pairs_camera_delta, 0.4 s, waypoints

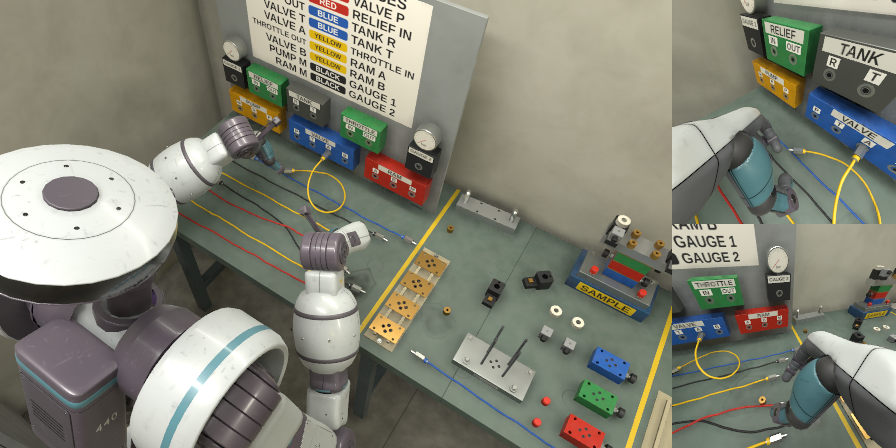R 4 46 1343, -30 19 93, 90 -28 35, 24, tips 21 26 153, 22 87 155, 8 55 93. L -177 -176 1552, 46 52 71, 46 54 -70, 23, tips 24 -28 133, 25 -88 135, 9 -55 92. Base. Camera 2067, 2 -59 -80

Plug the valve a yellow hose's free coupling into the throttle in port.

R: position x=-38 y=-25 z=+13 rotation rx=-2.8 ry=-10.2 rz=+14.3 grip=-7 thumb thumb_x=+0 thumb_y=+4 thumb_z=+0 index index_x=+0 index_y=-4 index_z=+0 middle middle_x=+0 middle_y=+0 middle_z=+1 | L: position x=-5 y=-7 z=+19 rotation rx=+4.8 ry=-4.8 rz=+16.0 grip=-13 thumb thumb_x=+0 thumb_y=-5 thumb_z=-1 index index_x=+1 index_y=+8 index_z=-2 middle middle_x=+0 middle_y=+1 middle_z=-1 | base forward=-1 left=+0 turn_left=+0.0
